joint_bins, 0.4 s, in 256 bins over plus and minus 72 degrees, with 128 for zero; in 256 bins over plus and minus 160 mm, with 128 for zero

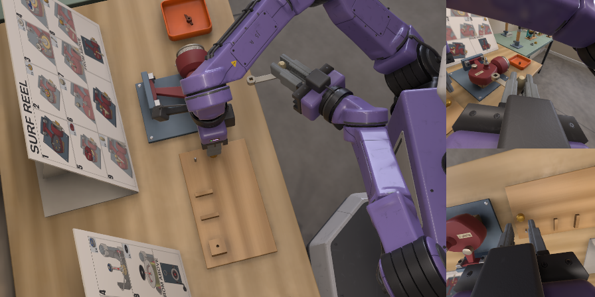R joints 134 29 66 87 89 115 4, 498 -123 64, 0 0 -100, -14 99 0, 30. L joints 151 3 78 118 -124 -50 132, 351 -232 146, 63 -75 -17, -77 -64 0, 16. Torso joints 465. Base. Camera 491 477 1321, -1 -42 -91, -100 8 -3

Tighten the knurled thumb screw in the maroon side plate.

126 130 128 131 128 125 131 80 128 128 128 128 128 128 128 0 128 128 128 128
